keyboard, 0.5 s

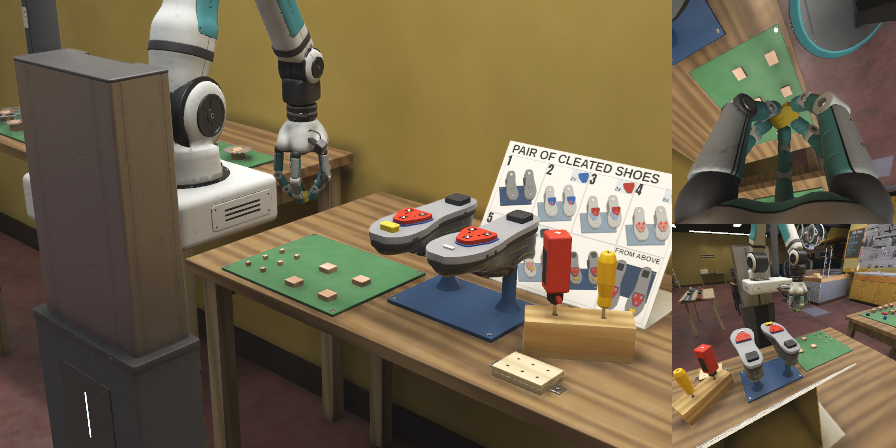R -72 587 1766, 0 100 1, -85 -1 53, 20, tips 0 -19 146, 24 -7 147, 10 14 146, -11 15 146, -23 -7 147. Base. Camera 809, -1 35 94, 100 2 0

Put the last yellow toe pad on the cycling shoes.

> d67 r14 s58 e33 x15 thumb 0 1 -1 ring -1 0 1
